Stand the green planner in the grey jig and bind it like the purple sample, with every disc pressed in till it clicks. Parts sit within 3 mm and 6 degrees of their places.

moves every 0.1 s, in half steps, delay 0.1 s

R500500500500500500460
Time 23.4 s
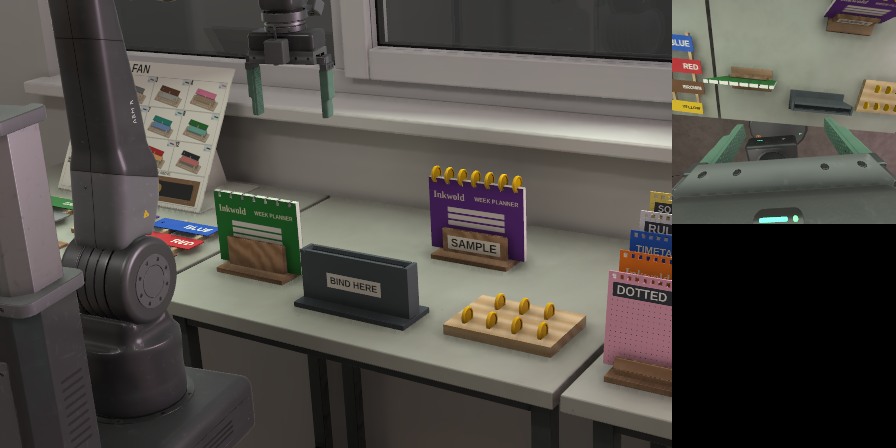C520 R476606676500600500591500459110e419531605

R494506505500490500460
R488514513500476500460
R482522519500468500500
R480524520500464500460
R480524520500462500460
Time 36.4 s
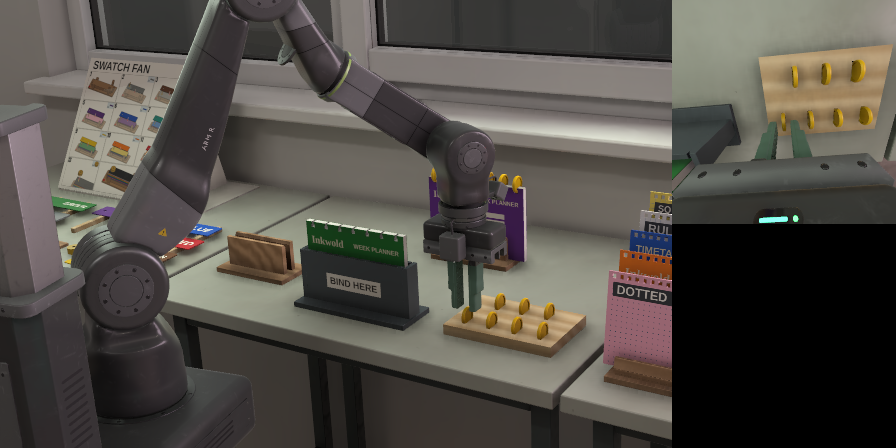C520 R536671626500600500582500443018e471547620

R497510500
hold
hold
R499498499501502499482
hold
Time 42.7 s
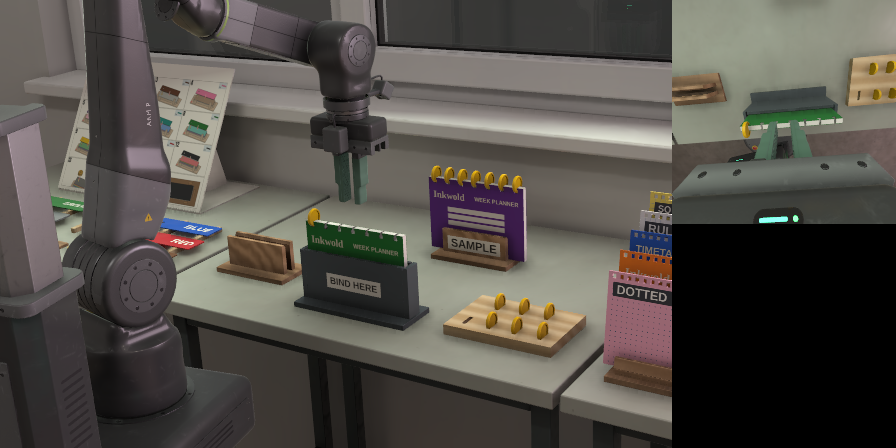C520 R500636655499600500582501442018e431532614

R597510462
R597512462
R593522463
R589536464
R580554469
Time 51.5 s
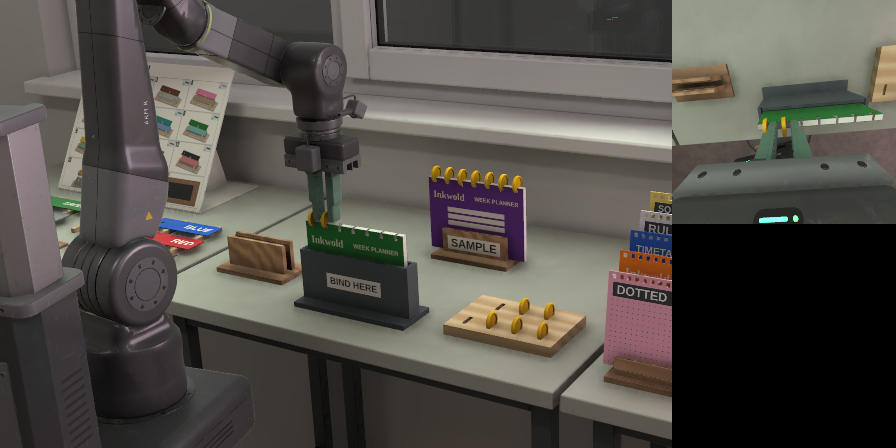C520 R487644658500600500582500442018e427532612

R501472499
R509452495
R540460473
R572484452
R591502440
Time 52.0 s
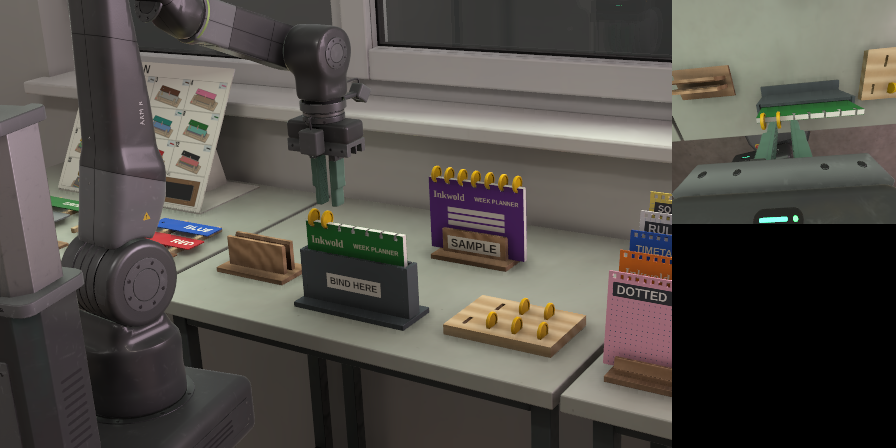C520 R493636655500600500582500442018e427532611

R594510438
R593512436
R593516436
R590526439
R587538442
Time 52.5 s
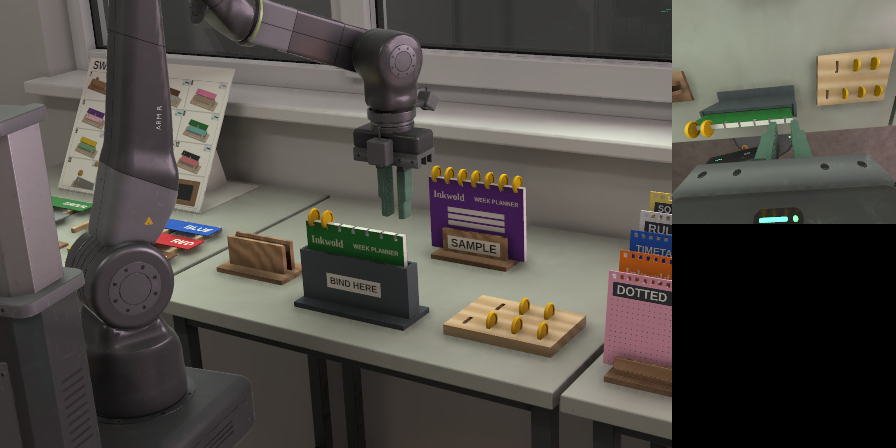C520 R516638640499600500582501442018e440534614

R581554447
R574568451
R568576453
R562578458
R546568470
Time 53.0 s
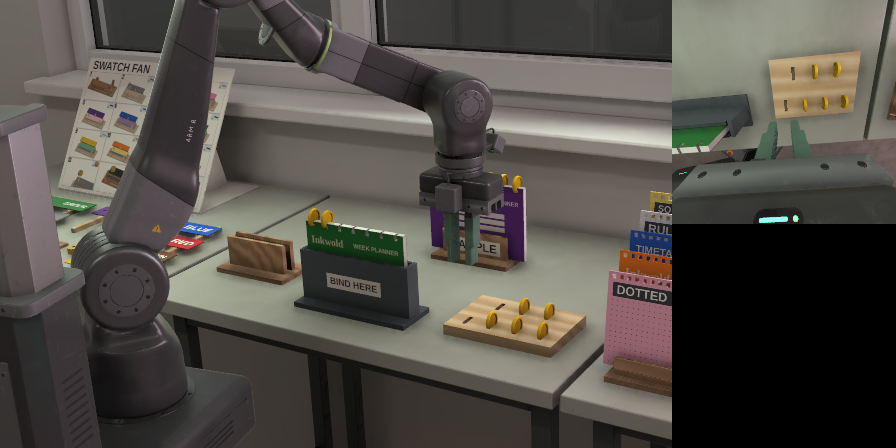C520 R537654625499600500582501442018e463542617

R527554482
R509530492
hold
R497498500
hold
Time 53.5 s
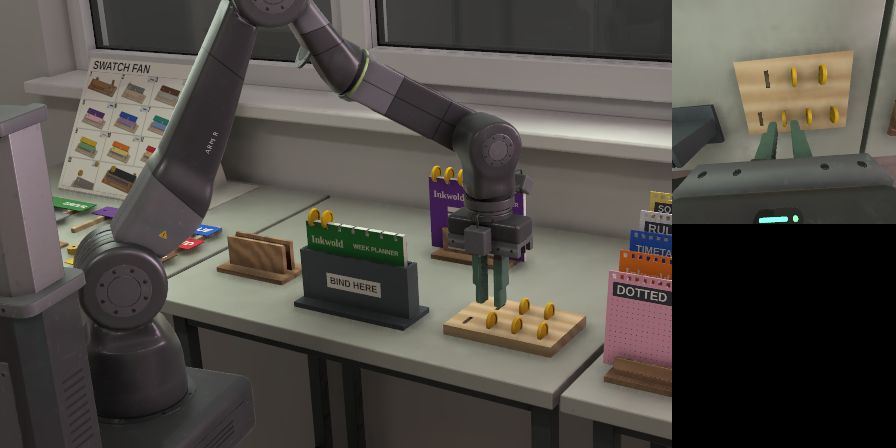C520 R544666621500600500582500442018e474548617

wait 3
R497498500
hold
hold
R497516500
R499534499
R499534499
R497522500
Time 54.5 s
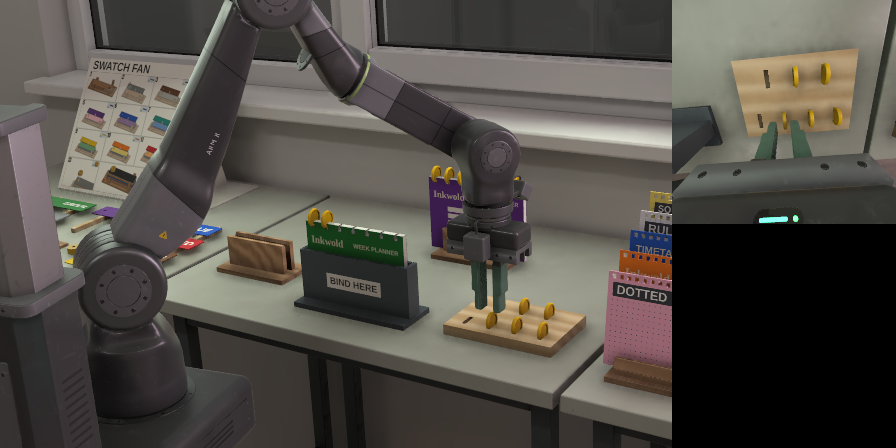C520 R544669621500600500582500442018e475549618

R497510500501500499500
hold
hold
R497498500500500500482
hold
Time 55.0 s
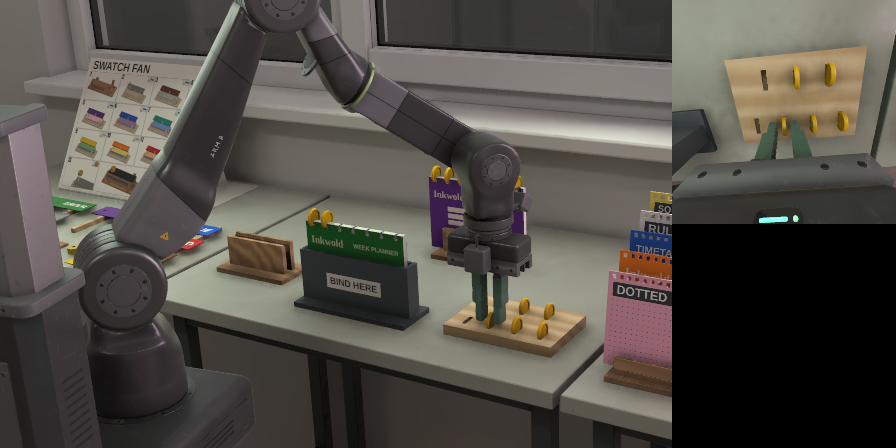C520 R544673620500600500582500442018e477550618

R499500499
hold
hold
R499500501
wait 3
R497474500
R496444501
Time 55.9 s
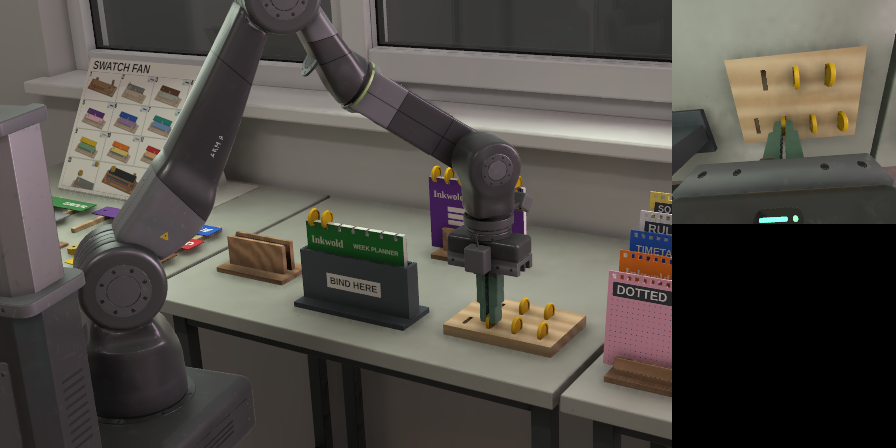C520 R544673620500600500582500442004e477550618

R485416508
R472404517
R456406528
R442414538
R434420543
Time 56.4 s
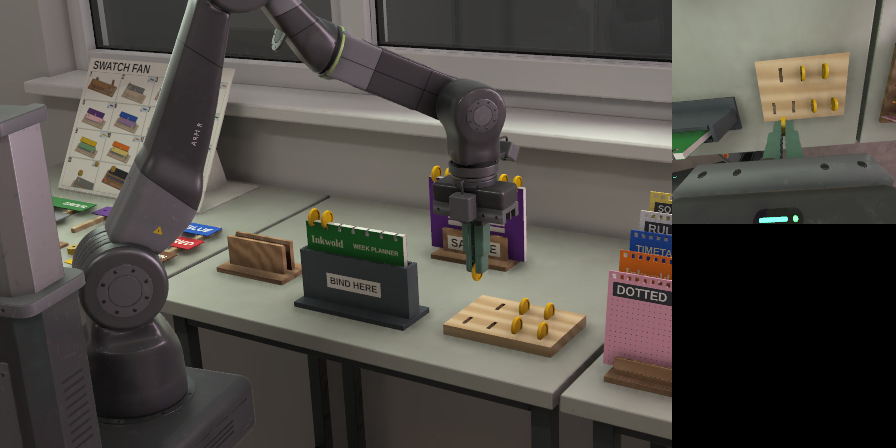C520 R539652624500600500582500442004e462542616

R429426544
R422448551
R413470556
R409490560
R409504560
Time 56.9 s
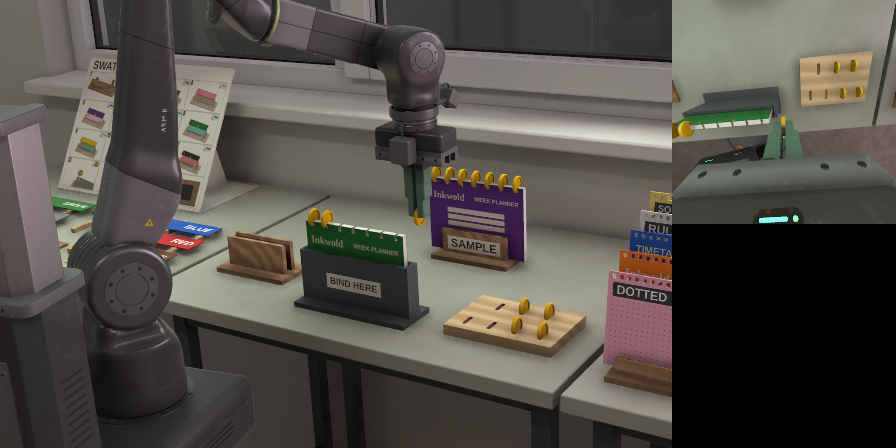C520 R519636637500600500582500442004e440534613

R409510560
R410510558
R425510548
R445508535
R472504520
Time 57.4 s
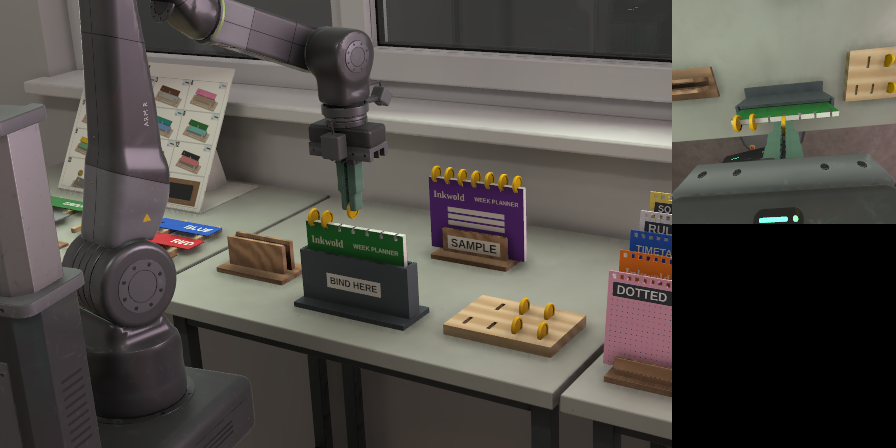C520 R494638653500600500582500442004e427532611

R490500506
hold
hold
hold
hold
R501500501
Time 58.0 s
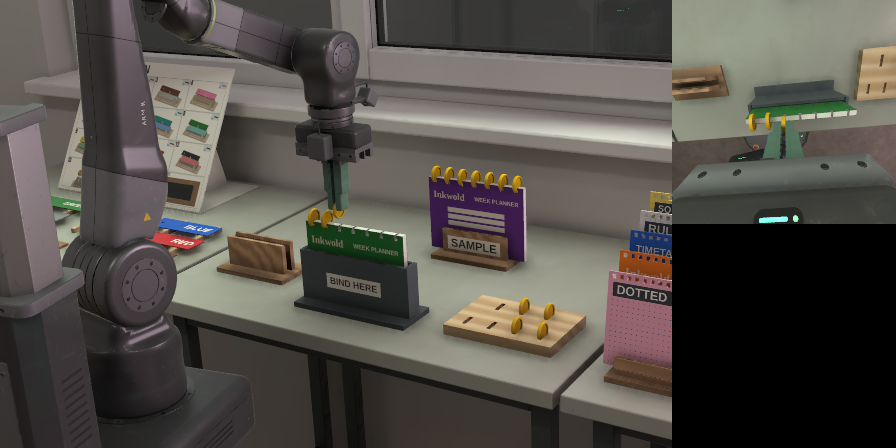C520 R491638655500600500582500442004e426532610

hold
R500500500
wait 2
R499510499
R499520499
R499522499
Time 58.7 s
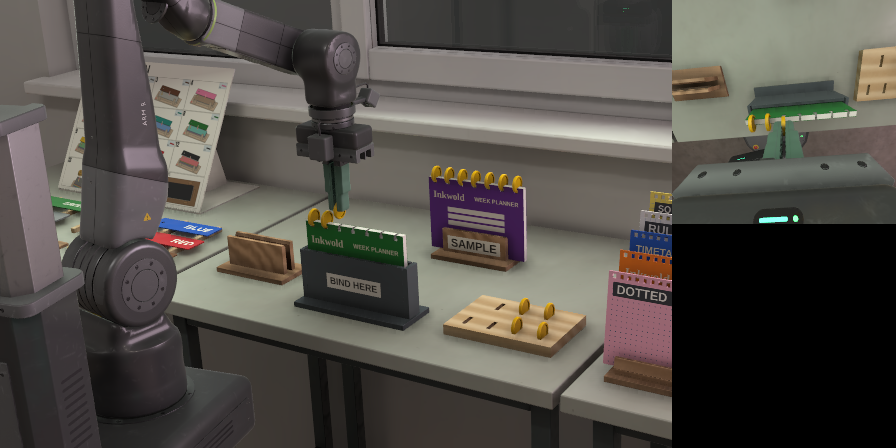C520 R492639655500600500582500442004e427532611

R499520499
R500518500
R500514500
R499514499
hold
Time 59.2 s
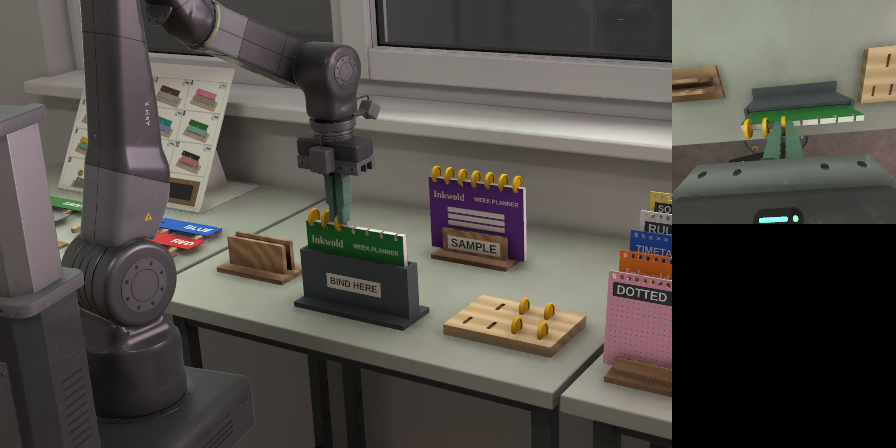C520 R492643655500600500582500442004e429532613

R499502499
R499490499
R499488501
hold
hold
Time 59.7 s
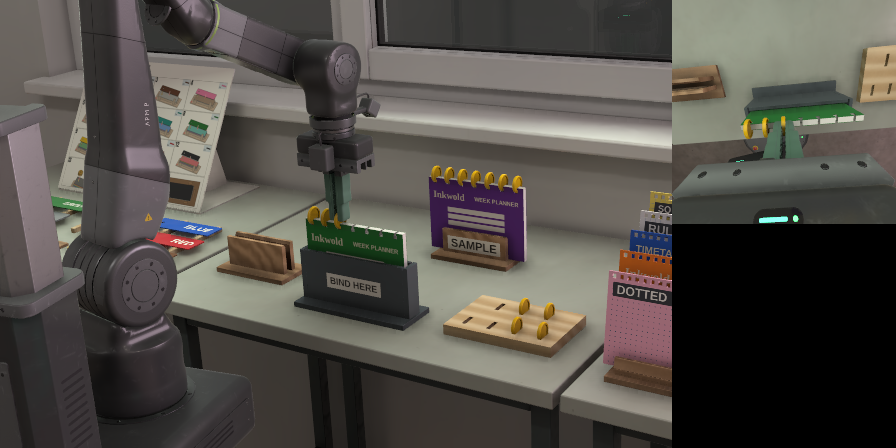C520 R492642655500600500582500442004e428532612

hold
R500504500
R500510500500500500514
R499508499
hold
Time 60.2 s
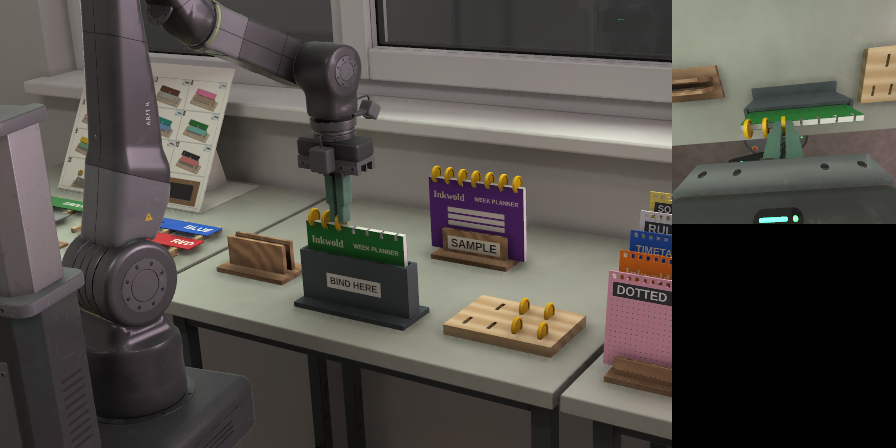C520 R492643655500600500582500442004e429532613

hold
R500496500
R500472500
R510452496
R544460483
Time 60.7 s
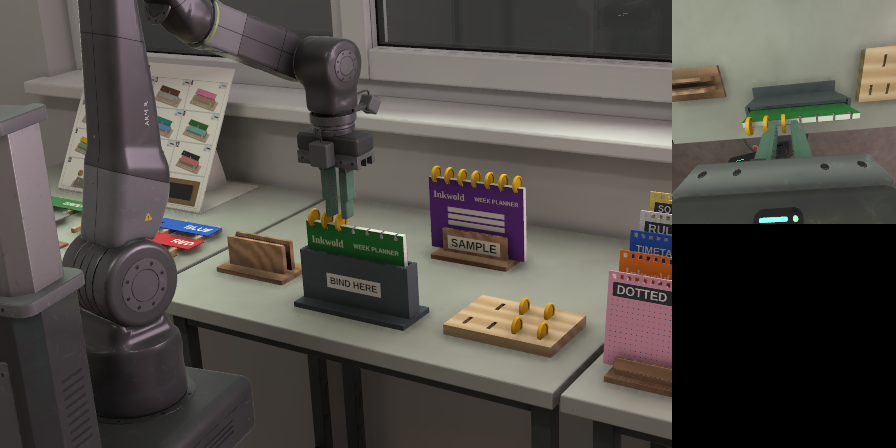C520 R493638654500600500582500442018e427532611

R581484471
R601504464
R606512460
R604516461
R603520462
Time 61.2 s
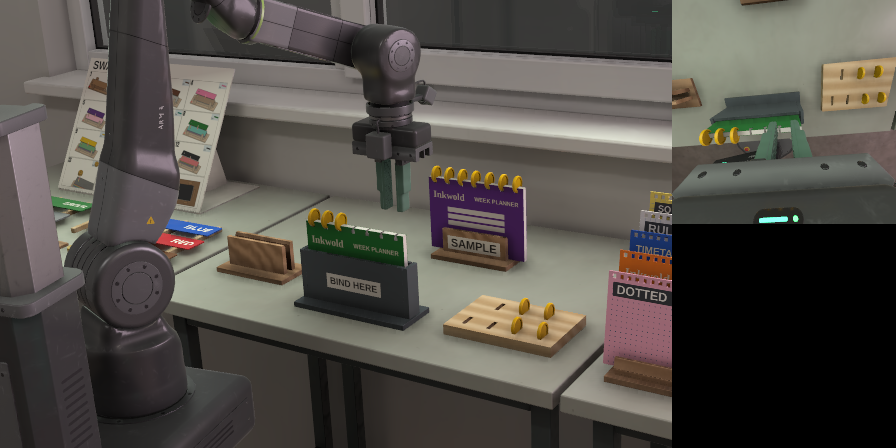C520 R516638646499600500582501442018e438534616

R600532462
R596544463
R591556467
R585566470
R581570471
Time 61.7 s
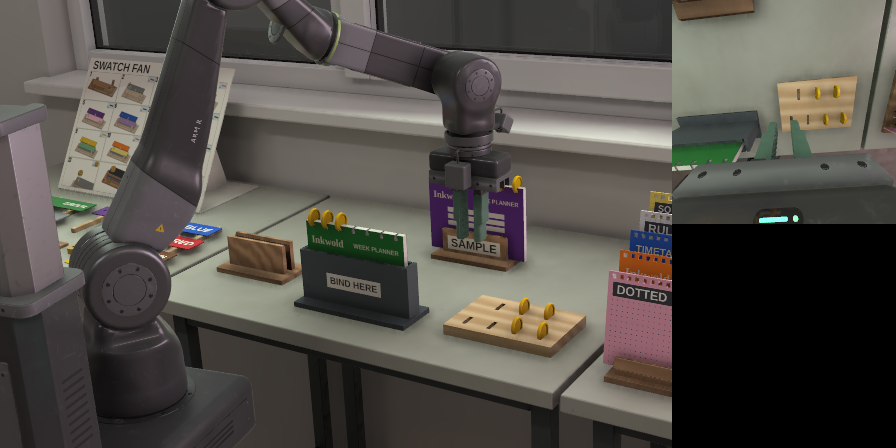C520 R542649636499600500582501442018e462542621

R575568471
R555562478
R532550488
R512526495
hold
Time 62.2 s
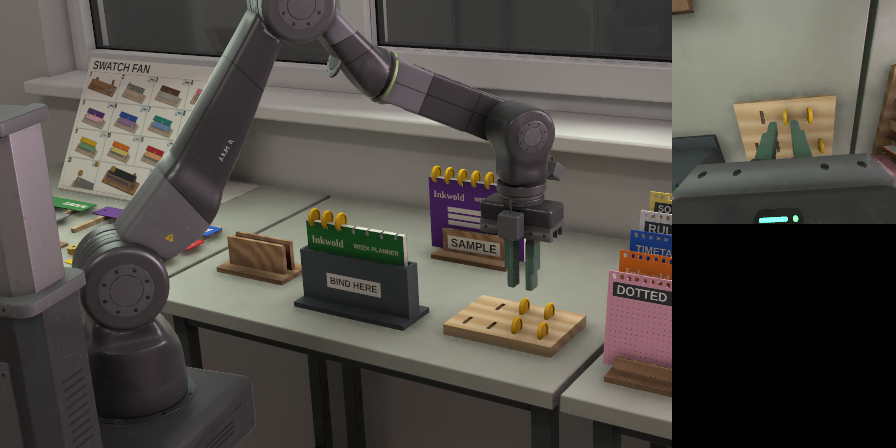C520 R558666631499600500582501442018e481554622

R499498499
hold
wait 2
R496498501
hold
hold
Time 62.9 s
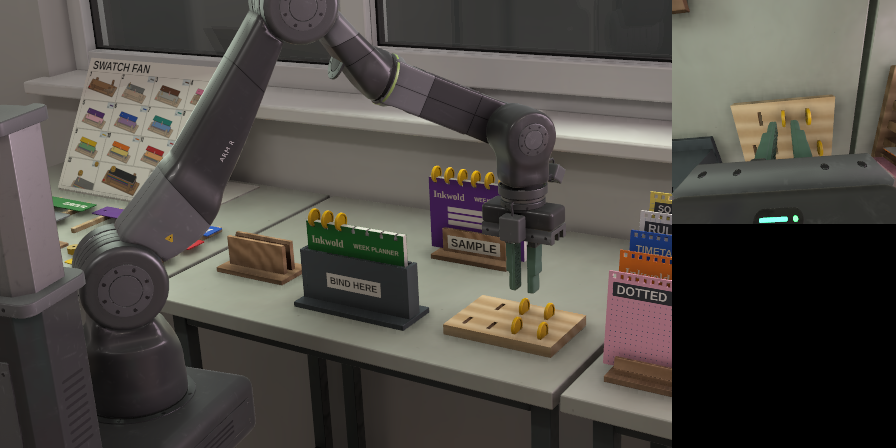C520 R558666631500600500582500442018e482555623

hold
R497516500
R497532500
R497532500
R497522500
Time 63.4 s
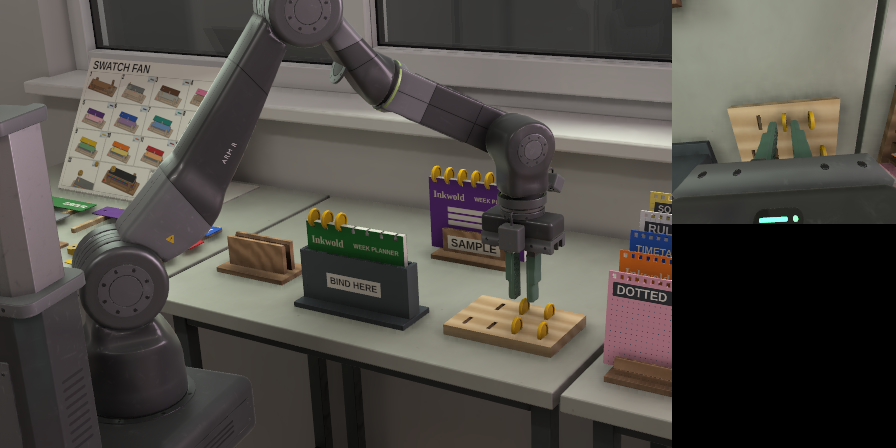C520 R558670631500600500582500442018e483556623

R497510500
hold
hold
R499498499500500500482
R499500499
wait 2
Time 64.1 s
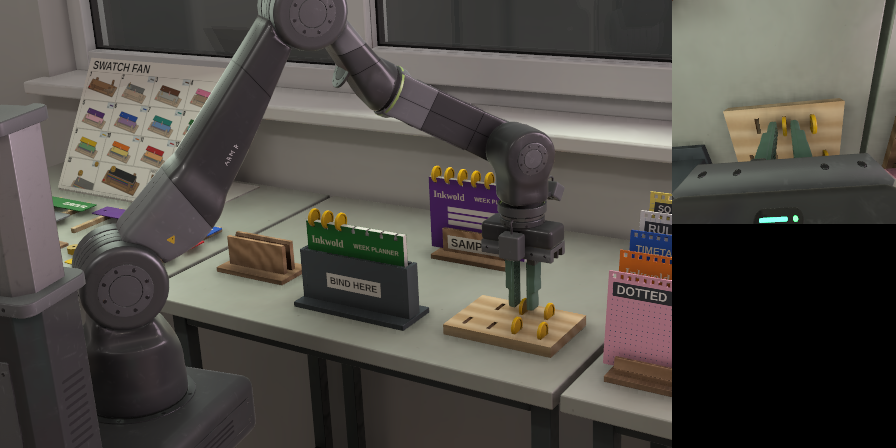C520 R558673631500600500582500442017e485557624

hold
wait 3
R497472500
R496444501
R481418506
R464408511
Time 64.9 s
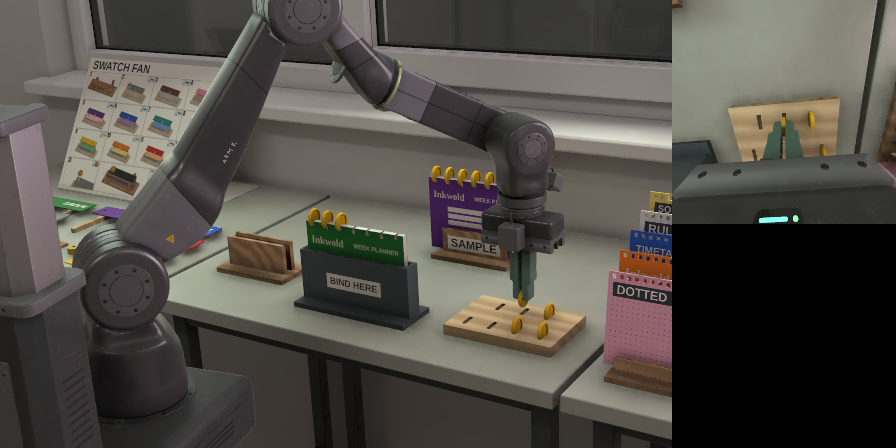C520 R557667631500600500582500442004e482555623

R441410518
R426422522
R419426526
R418430528
R410442529
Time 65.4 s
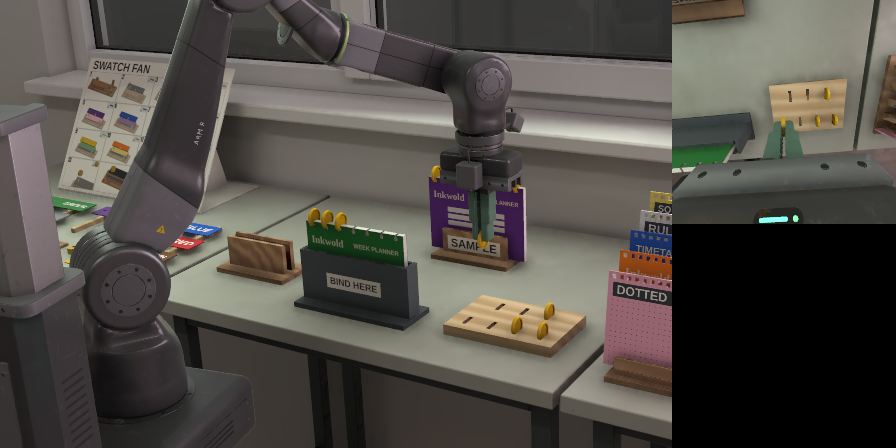C520 R542645636500600500582500442004e462542620

R405458531
R400480532
R396500533
R394510535
R399510534
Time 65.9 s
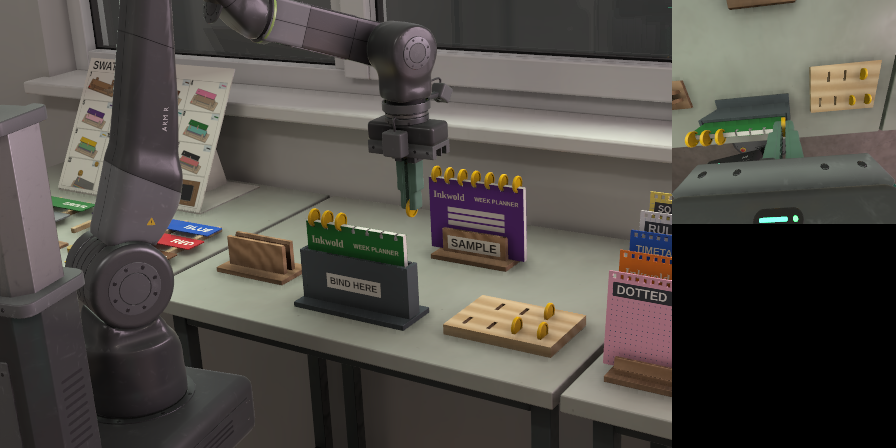C520 R516636645500600500582500442004e440534615

R418508528
R441506521
R467504511
hold
hold
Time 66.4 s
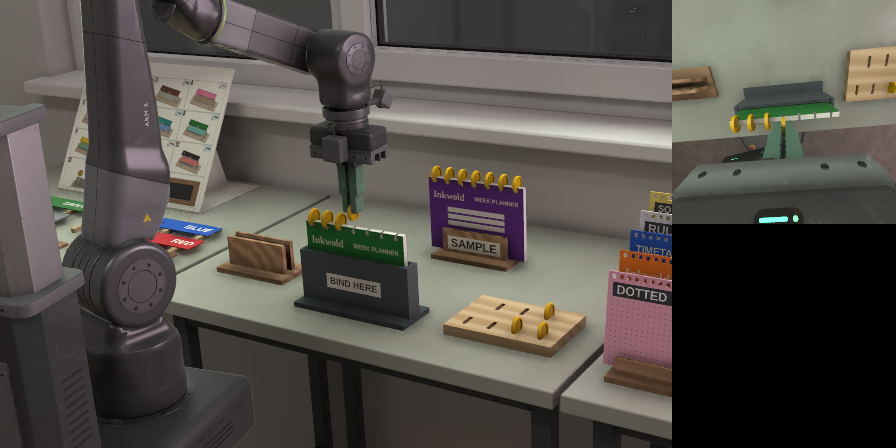C520 R497638651500600500582500442004e429532611

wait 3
R500500500
hold
hold
R500508500
R501518501
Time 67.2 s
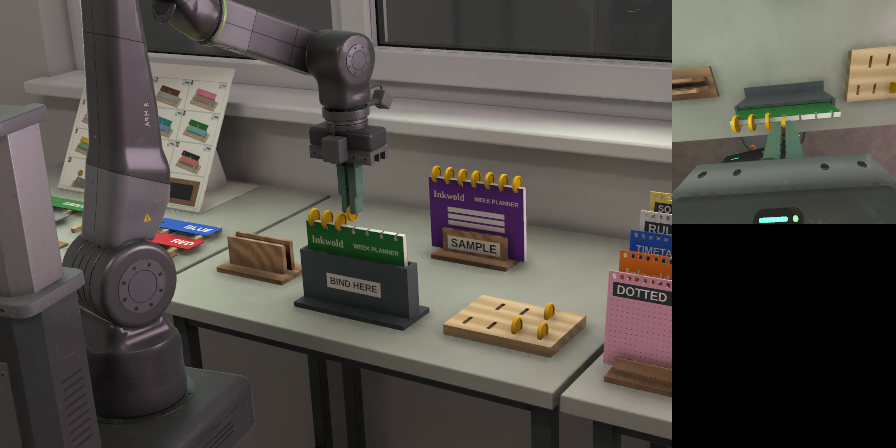C520 R497639651500600500582500442004e429532611

R501522501
R500520500
R499518499
R499516499
R497514500
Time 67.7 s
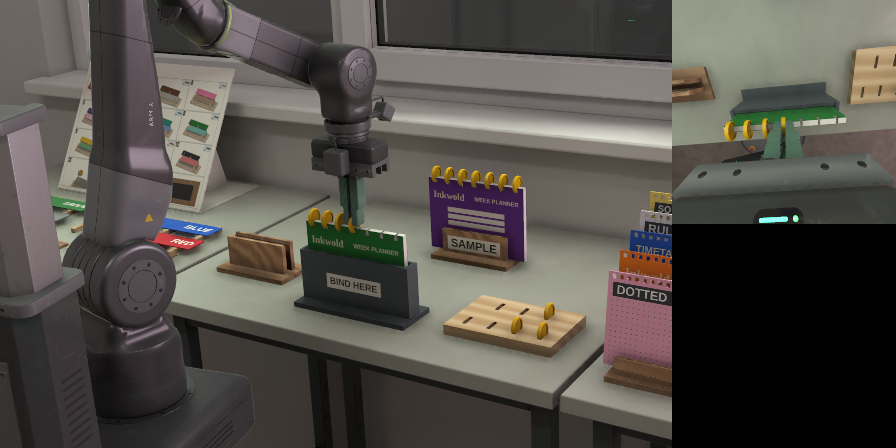C520 R497643651500600500582500442004e431532614

hold
R499502501
R499490501
R499488499
R499490499
hold
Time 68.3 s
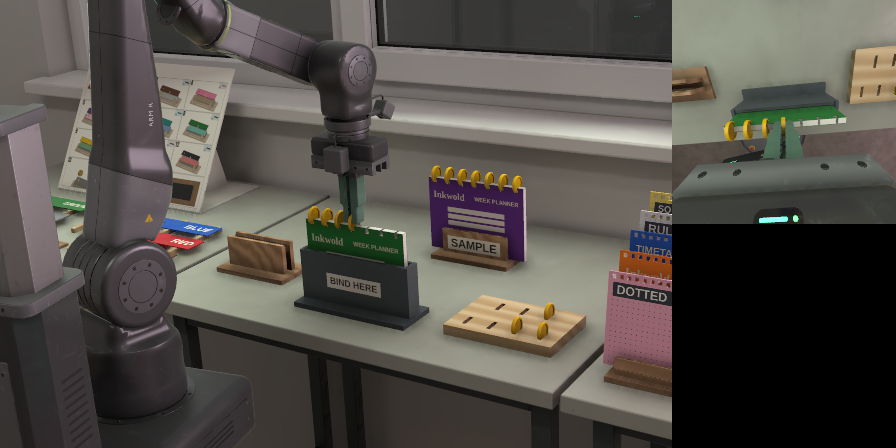C520 R497642651500600500582500442004e431532613

hold
hold
R500504500
R500510500500500500514
R497508500
R497502500
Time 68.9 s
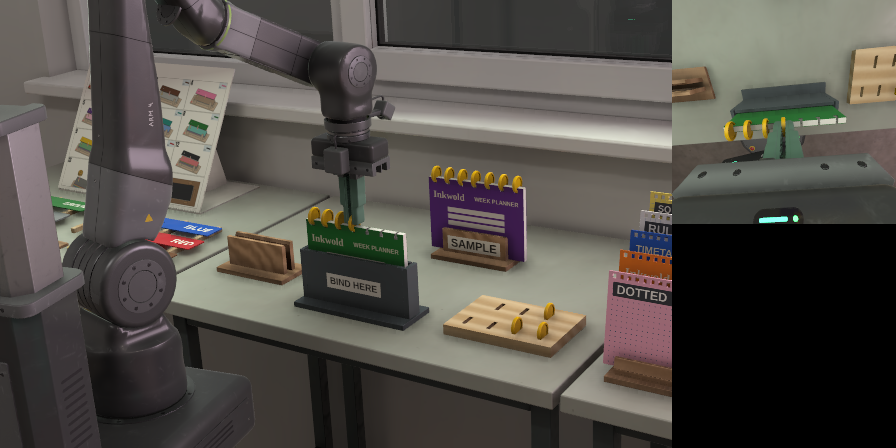C520 R497643651500600500582500442004e431532614

hold
hold
hold
R500496500
R500474500
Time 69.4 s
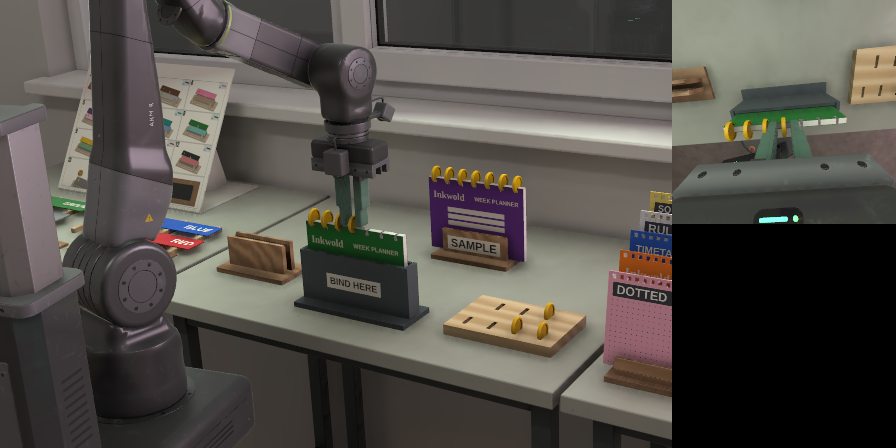C520 R497644651500600500582500442018e431532614

R506454495
R536462474
R567484454
R584504444
R587512441
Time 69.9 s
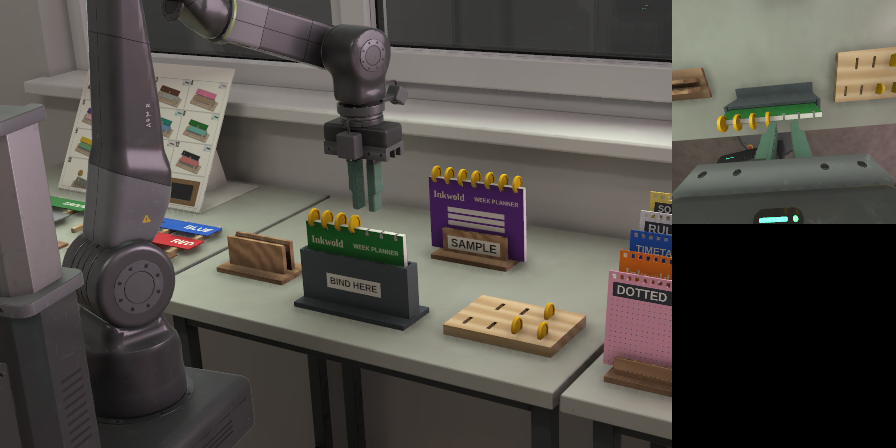C520 R505636646500600500582500442018e432532612

R587522442
R586530443
R583540445
R577548448
R574556451
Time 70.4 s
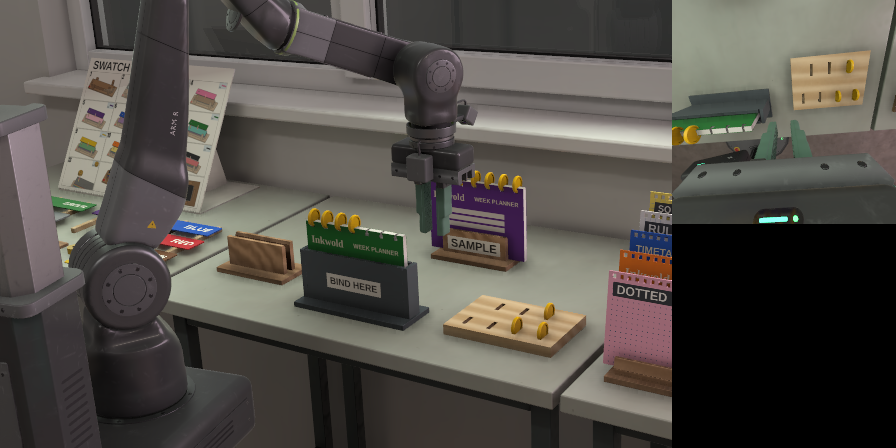C520 R528643631499600500582501442018e451537615

R572560452
R572560452
R567558454
R547554466
R528544480
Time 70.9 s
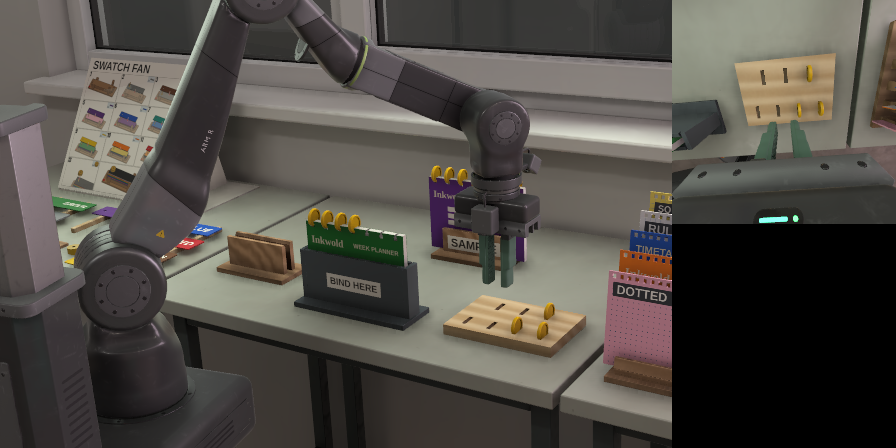C520 R549659618499600500582501442018e473547615

R512524492
hold
hold
R497498500
hold
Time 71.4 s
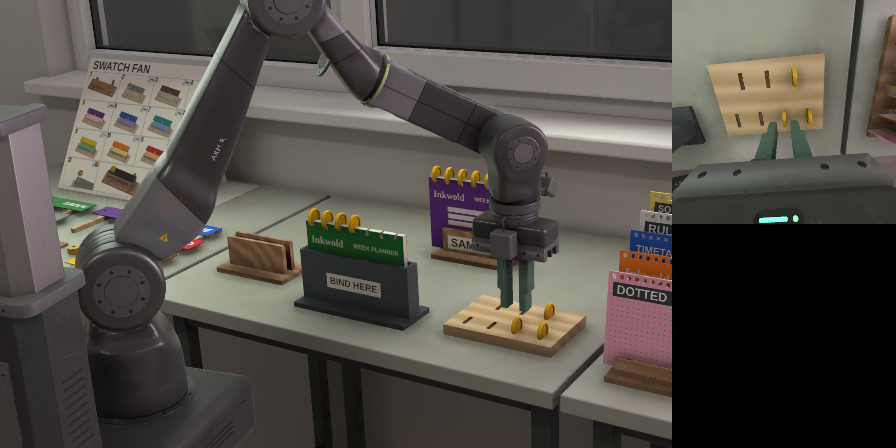C520 R553666615500600500582500442018e479551615

hold
R499518499
R499534499
R499534499
R497522500
R497510500
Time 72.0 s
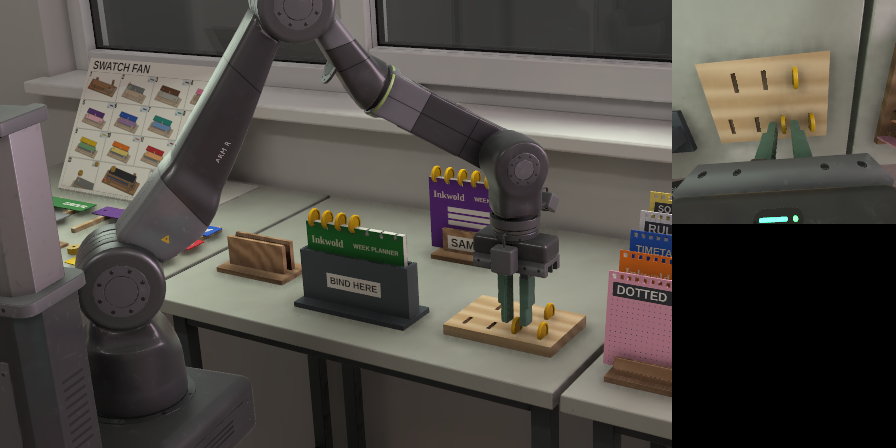C520 R553673615500600500582500442018e482554616

hold
hold
R499498501501500499482
R499500501
R499500499500500500500
hold
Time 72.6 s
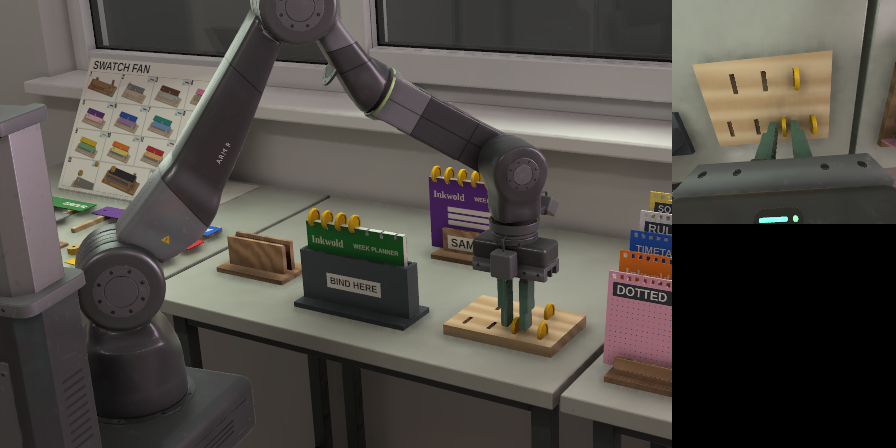C520 R553673615500600500582500442018e483554616

hold
hold
hold
hold
hold
hold
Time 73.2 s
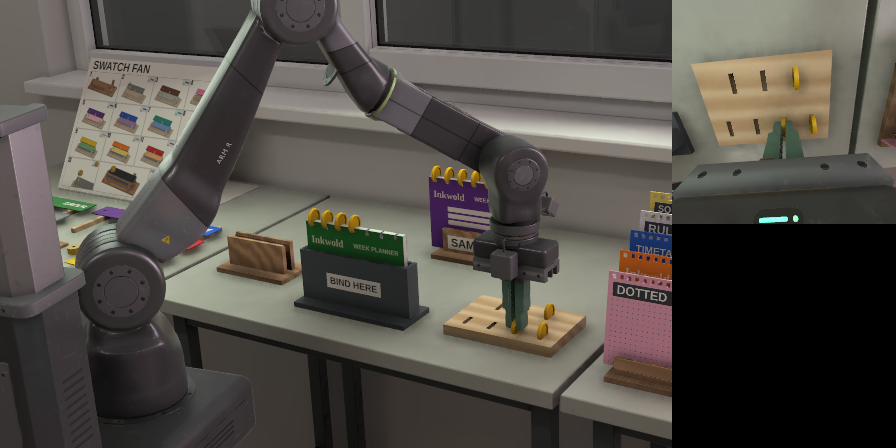C520 R553673615500600500582500442004e483554616

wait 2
R497474500
R496448501
R484424509
R471414518
R453418531
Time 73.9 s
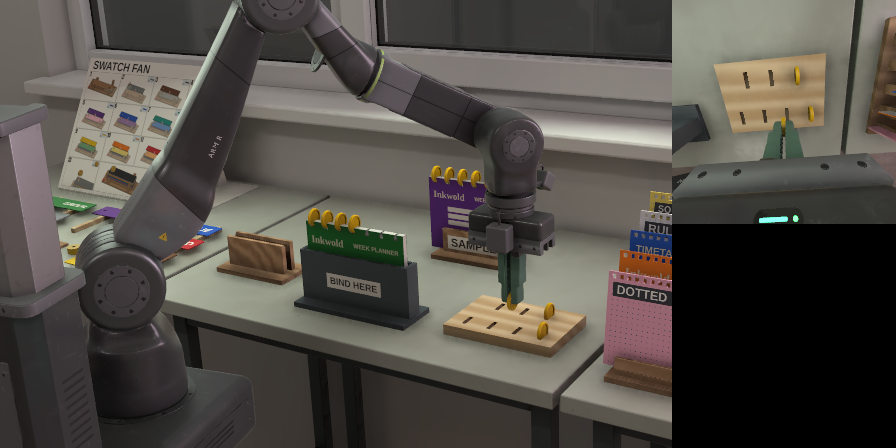C520 R551661616500600500582500442004e477550615

R437428540
R429436544
R428438545
R428442548
R423448549
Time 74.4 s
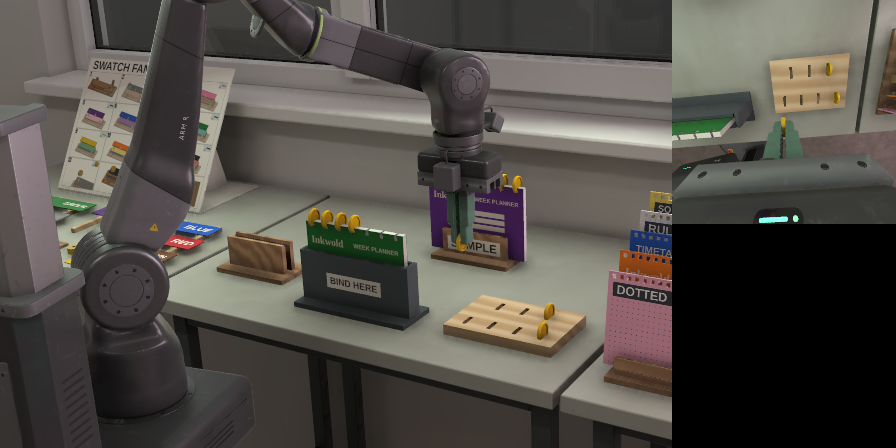C520 R533642627500600500582500442004e456539615

R418466552
R415486554
R414502557
R417510555
R429510544
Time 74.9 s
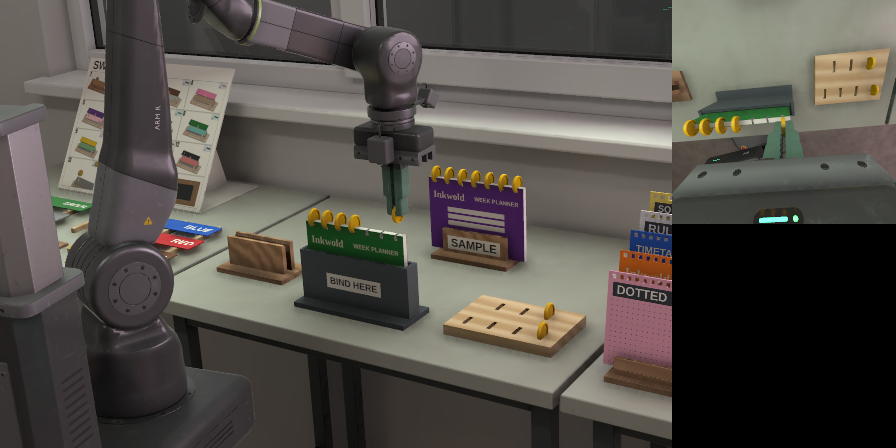C520 R511637642500600500582500442004e437533613

R450508531
R474504515
R491500505
hold
hold
R497510500
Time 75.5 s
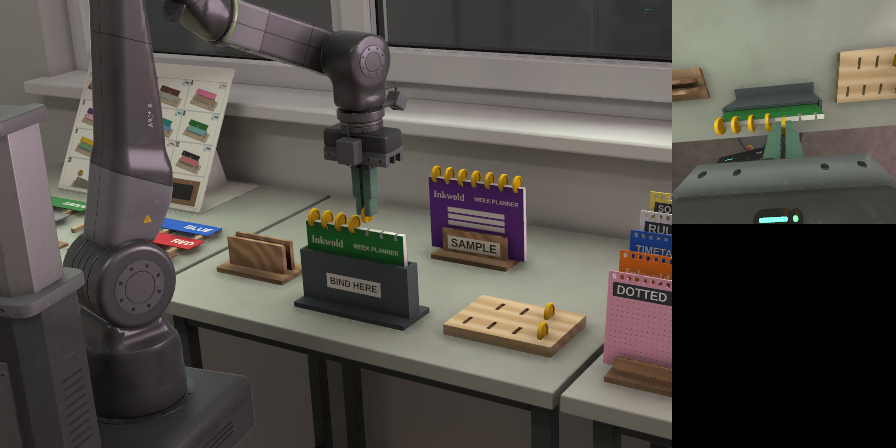C520 R502639648500600500582500442004e431532612

R497518500
R499522501
R500520500
R499518499
R497516500
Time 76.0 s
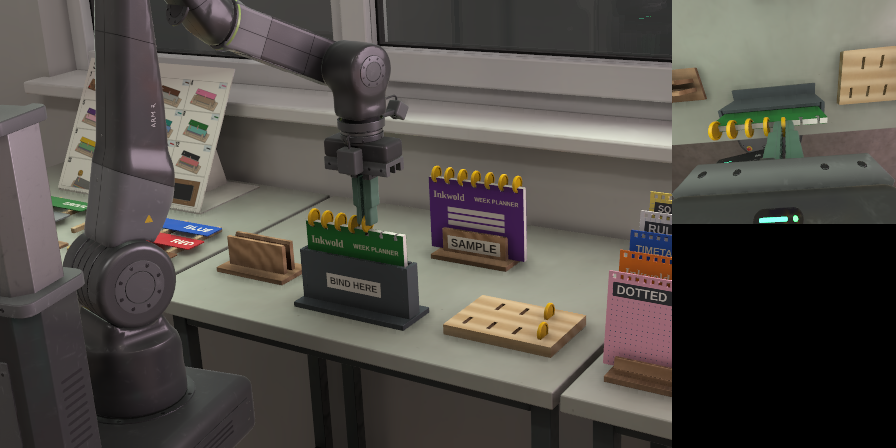C520 R502643648500600500582500442004e433533614

R497512500
hold
R497502500
R497490500
R499486501
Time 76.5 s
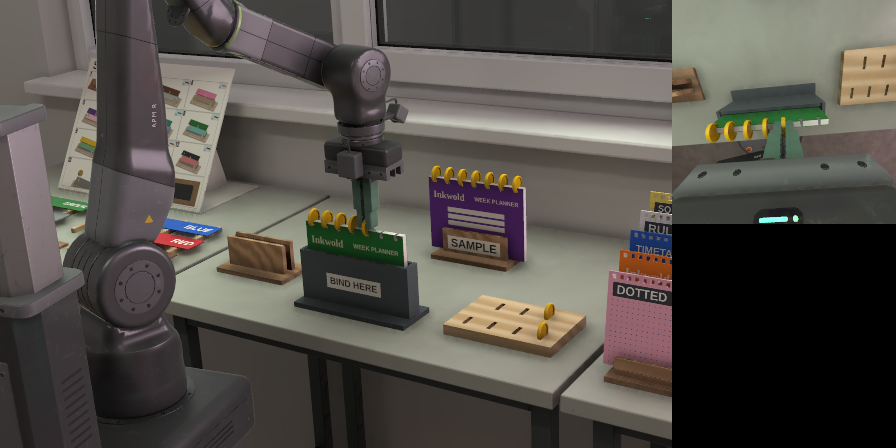C520 R502643648500600500582500442004e433533614

R499490501
hold
hold
R497504500
R497510500500500500514
R499508501
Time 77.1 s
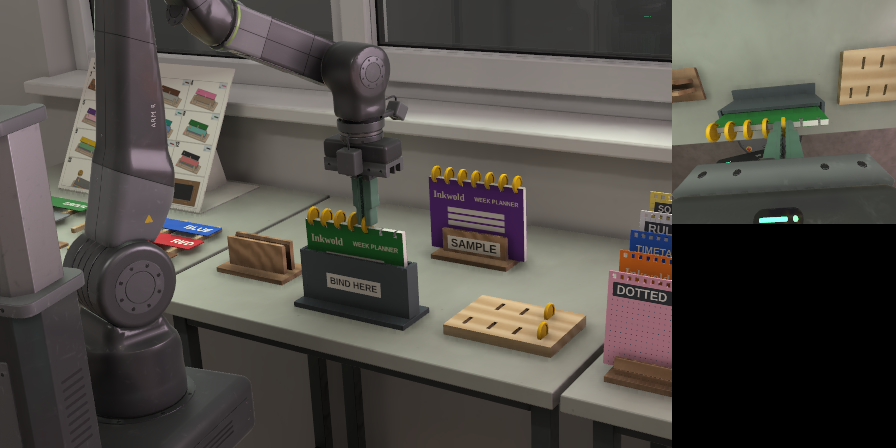C520 R502643648500600500582500442004e433533614

hold
R497500500
R499496499
R499474499
R507454496
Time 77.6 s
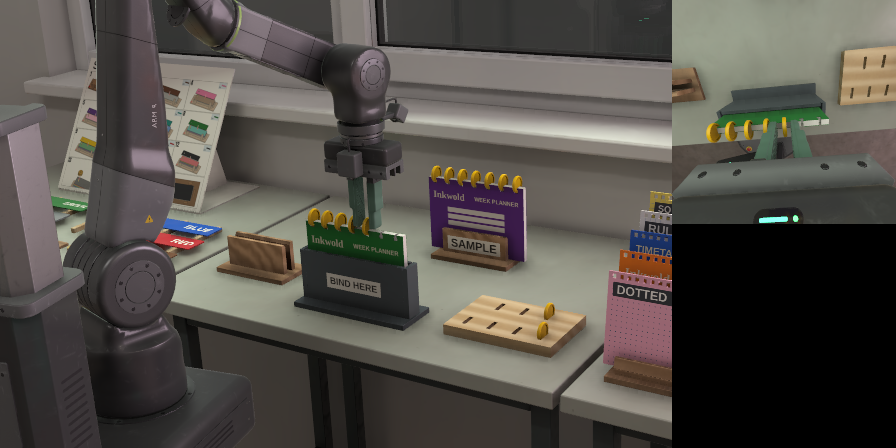C520 R502643648500600500582500442018e434533614

R541464485
R577486472
R596506466
R597518465
R597528465
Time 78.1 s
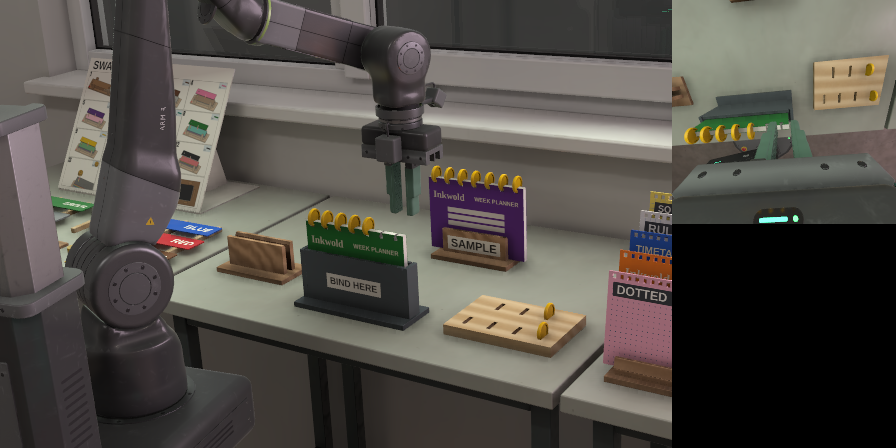C520 R519638642500600500582500442018e440534615

R594536465
R591544467
R588550467
R587552468
R585552470
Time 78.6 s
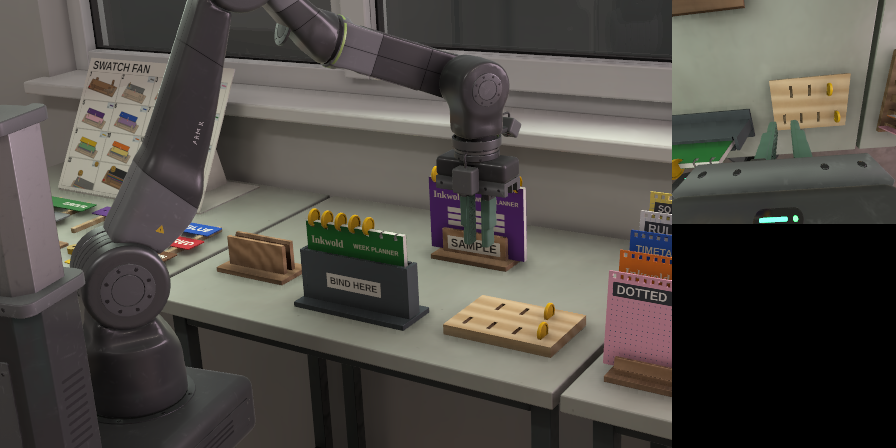C520 R545650633499600500582501442018e464543620

R584552468
R580552469
R558548478
R535542488
R513524494
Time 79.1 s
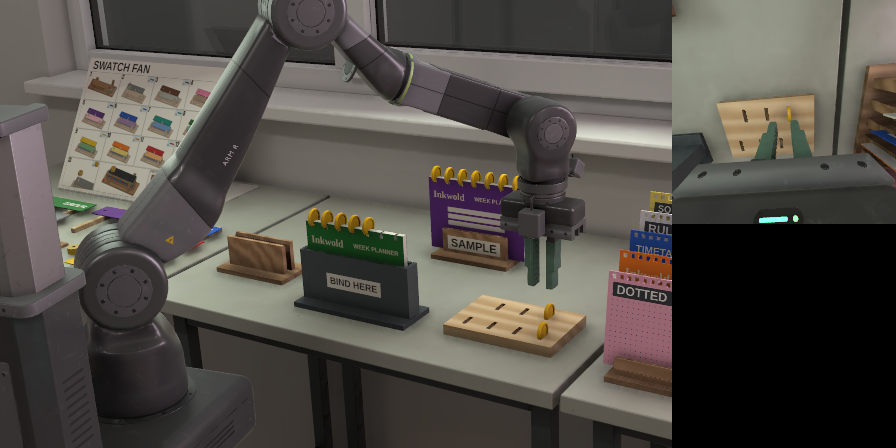C520 R565664625499600500582501442018e485556620

hold
hold
hold
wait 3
R497496500
hold
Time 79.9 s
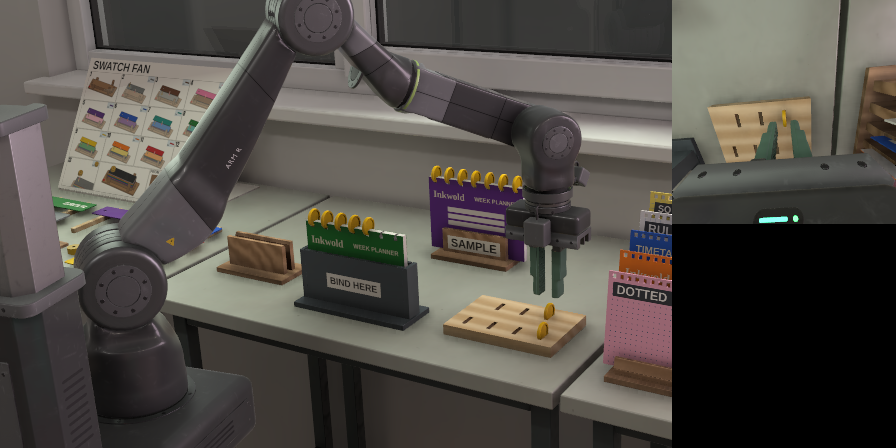C520 R566666625500600500582500442018e487558620

hold
hold
R500516500
R500534500
R499534499
R497522500
